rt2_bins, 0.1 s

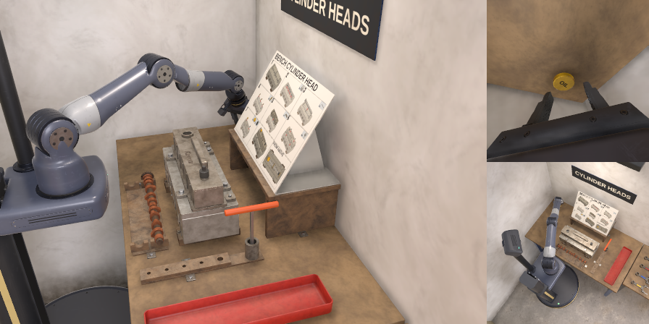R 722 368 30, 28 29 -91, -70 71 1, 62. Base. Camera 261 -1239 793, 24 84 -49, 96 -28 -1

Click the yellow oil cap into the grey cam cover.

0 129 127 125 128 128 128 112 128 128 128
